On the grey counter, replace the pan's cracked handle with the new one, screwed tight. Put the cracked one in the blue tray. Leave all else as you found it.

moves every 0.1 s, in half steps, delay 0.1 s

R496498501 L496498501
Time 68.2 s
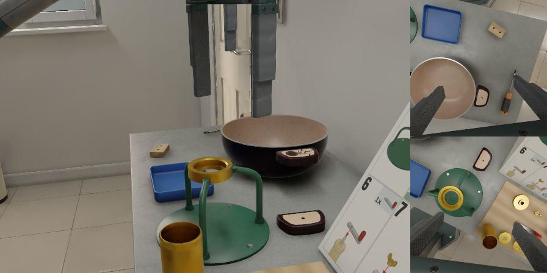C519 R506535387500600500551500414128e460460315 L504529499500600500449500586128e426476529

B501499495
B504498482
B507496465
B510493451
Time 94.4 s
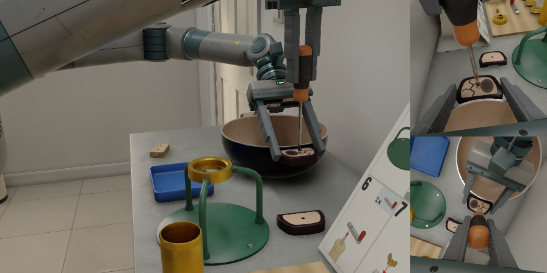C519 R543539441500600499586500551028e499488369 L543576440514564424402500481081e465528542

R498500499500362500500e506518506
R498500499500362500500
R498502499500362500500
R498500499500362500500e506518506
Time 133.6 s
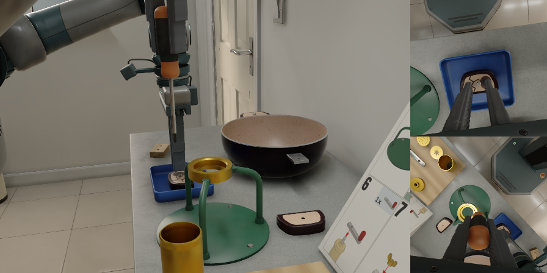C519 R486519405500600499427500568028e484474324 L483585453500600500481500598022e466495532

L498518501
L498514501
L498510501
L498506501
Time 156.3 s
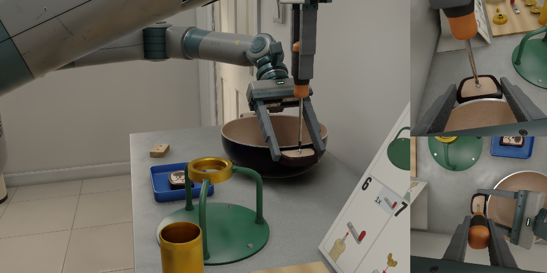C519 R543538441500600499480501598028e499487370 L543576440515564425402500481081e465527542

R497506497500506500500e497494503
R498504499500566500500e487472506
R498504499500608500500
R498504499500632500500e490478509
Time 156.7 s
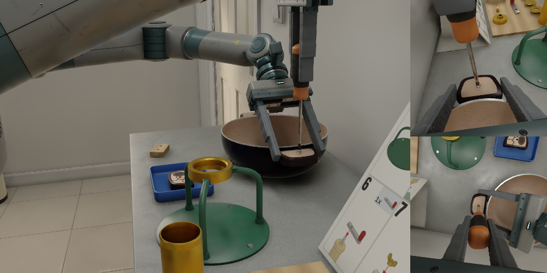C519 R543538441501600499489501599028e499486369 L543576440515564425402500481081e465527542

R498502499500638500500
R498502499502640499500e492482509
R498502499502640499500
R498502499502640499500e490482509
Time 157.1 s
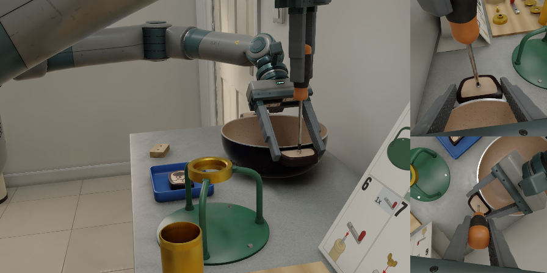C519 R543539441500600499567500574028e497482370 L543576440515564425402500481081e465527542

R498502499500640500500
R498502499500636500500
R496502499500630500500
R496502499502628499500
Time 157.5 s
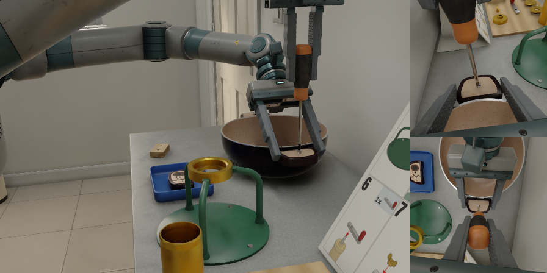C519 R543539441500600499600500500028e495478370 L543576440515564425402500481081e465527542

R496502499502634499500e493486511
R498502499502642499500
R498502501502646499500e487478519
R498502501500646500500
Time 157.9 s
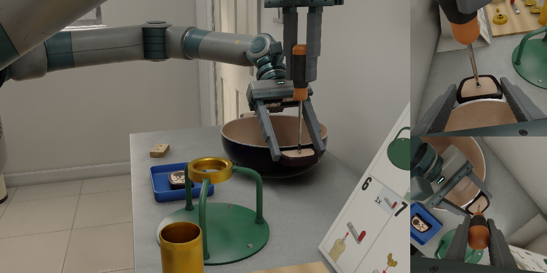C519 R542539441501600499568499426028e493475371 L543576440515564425402500481081e465527542

R496502501500646500500e486480521
R498502501502646499500e485478519
R498502499502648499500
R498502499502648499500e482478524
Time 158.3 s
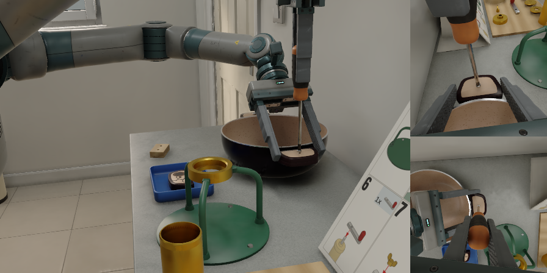C519 R542539441500600499496499400028e490470374 L543576440515564425402500481081e465527542

R498502501502648499500
R498502501500646500500e480480529
R498502501500646500500
R498498501500618500500
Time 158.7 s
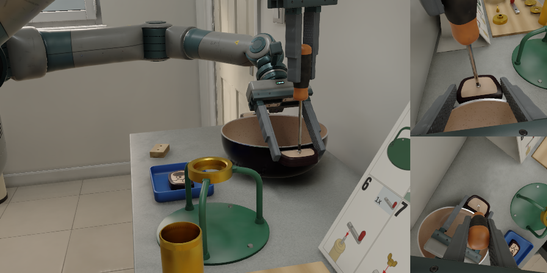C519 R543539441500600499413500450028e486465377 L543576440515564425402500481081e465527542

R496492499502548499500e508510498
R496488499502470499500e530538476
R497488497502410501500e541550469
R498492494501380502500e537548476
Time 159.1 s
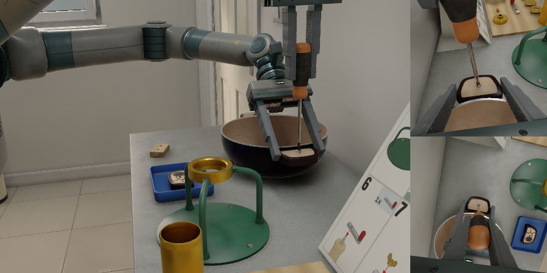C519 R542538442500600499405500469028e485465377 L543576440515564425402500481081e465527542

R499496496500366500500e528540487
R498496499500360500500
R496498499500356500500e522534496
R497498497498356501500
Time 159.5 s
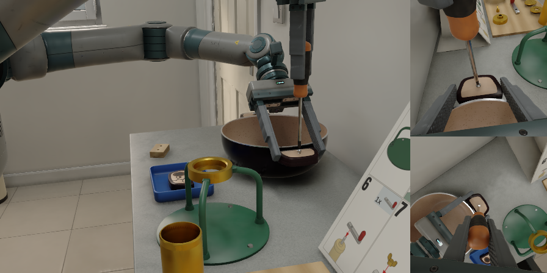C519 R542537441500600500459500409028e491471373 L543576440515564425402500481081e465527542

R497498497498356501500e518532499
R497498497498358501500e515526502
R497498497501366502500e511520503
R498498499501372502500
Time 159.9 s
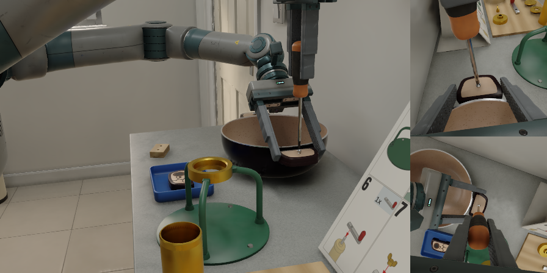C519 R542537441500600499534499406028e493476371 L543576440515564425402500481081e465527542

R498498499500374500500e511524503
R498498499500368500500
R499498498500364500500e511524503
R499498496500362500500
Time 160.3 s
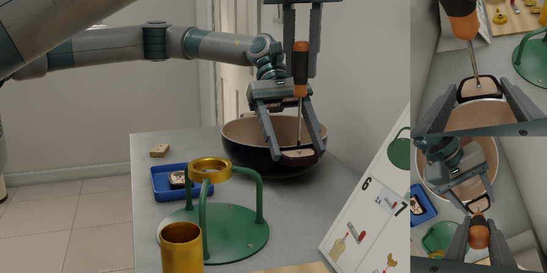C519 R542537441500600500591500460028e495479370 L543576440515564425402500481081e465527542

R499498496500364500500
R498498499500362500500e510524505
R498500499500362500500
R498498501500362500500
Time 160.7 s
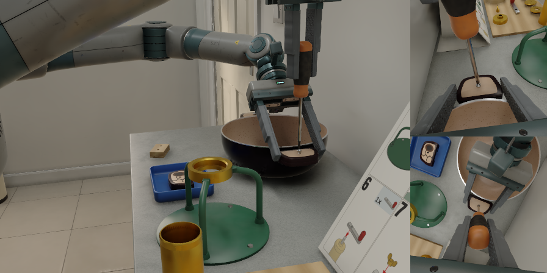C519 R543537441500600500586500552028e497483369 L543576440515564425402500481081e465527542

R498498499500362500500e509522508
R498498499500362500500
R498498499500380500500
R498498499500424500500
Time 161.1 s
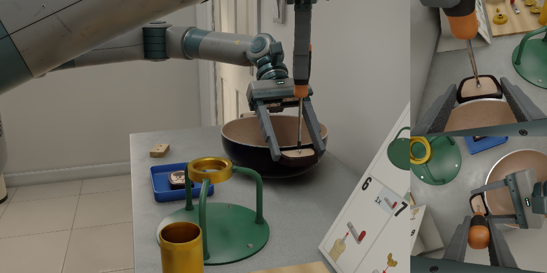C519 R543537441500600500518500598028e499487370 L543576440515564425402500481081e465527542

hold
hold
hold
hold
R498504499500460500500e502504506
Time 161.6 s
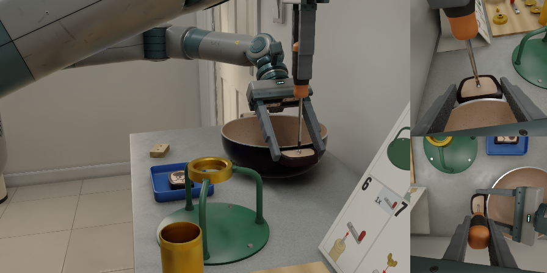C519 R543537441500600500494500600028e499488370 L543576440515564425402500481081e465527542

R499510496500430500500
R499510496500448500500
R498506499500500500500e499502504
R498502499500562500500e494488506
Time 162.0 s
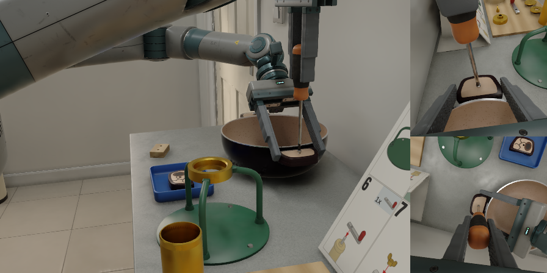C519 R543539441500600499467501594028e500489369 L543576440515564425402500481081e465527542

R498502499500606500500
R498502499500630500500e491484505
R498502499500638500500
R498502499499640498500
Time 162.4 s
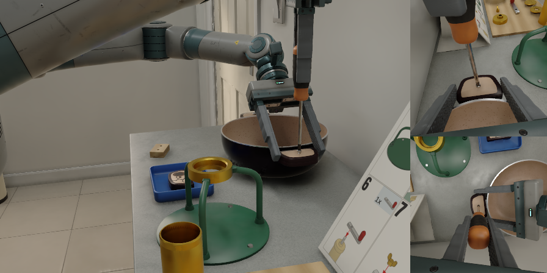C519 R543539441500600500507500600028e498486369 L543576440515564425402500481081e465527542

R498502499499640498500e494486506
R498502499500640500500
R498502499500640500500e490482509
R496502499500638500500
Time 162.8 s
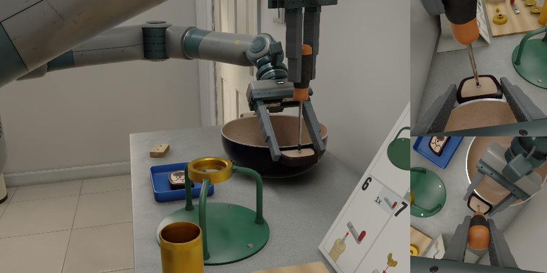C519 R543539441500600499586500551028e497483369 L543576440515564425402500481081e465527542

R496502499499638498500e488480510
R496502499500640500500
R498502499502644499500e489480512
R498502499502646499500
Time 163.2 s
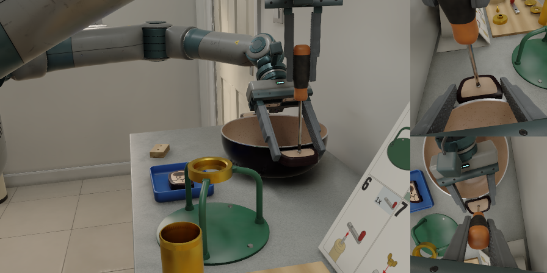C519 R542539441500600499595499469028e495478370 L543576440515564425402500481081e465527542

R498502499500646500500e486478517
R498502501500646500500
R498502501500646500500e485478519
R496502501499646498500
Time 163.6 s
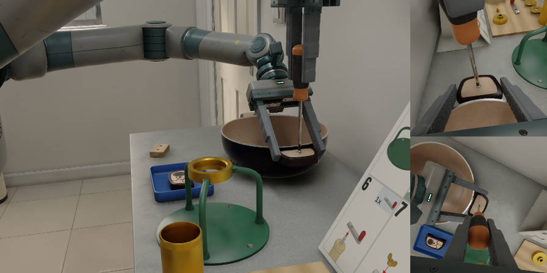C519 R543539441500600500535500406028e492474372 L543576440515564425402500481081e465527542

R498502499501646498500e485478519
R498502499502644499500
R498502499502644499500e484480524
R498502501500646500500
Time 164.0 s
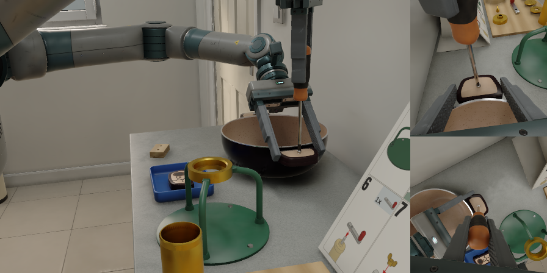C519 R542539441500600499448500414028e489469374 L543576440515564425402500481081e465527542

R498502501500646500500e478478532
R498498501500604500500e491492519
R498490499500530500500e513518496
R498486499500454500500e535546477
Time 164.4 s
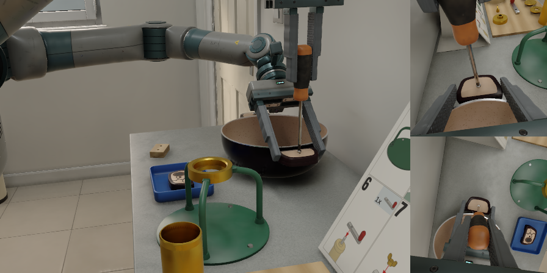C519 R543539441500600499402500481028e485464378 L543576440515564425402500481081e465527542

R497488497502402501500e537552472
R498494494501374502500e530546482
R497496497500362500500
R496498499500358500500e522534496
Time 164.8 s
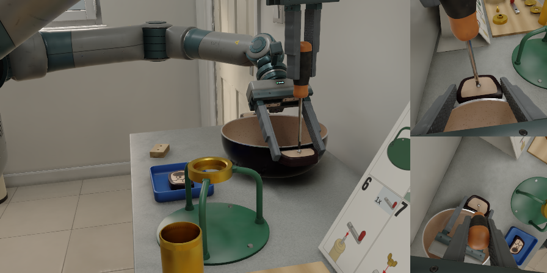C519 R543537441500600500420500440028e490471373 L543576440514564425402500481081e465527542

R498498499500356500500
R497498497498360501500e517530501
R497498497498368501500e512520505
R497498497500374500500
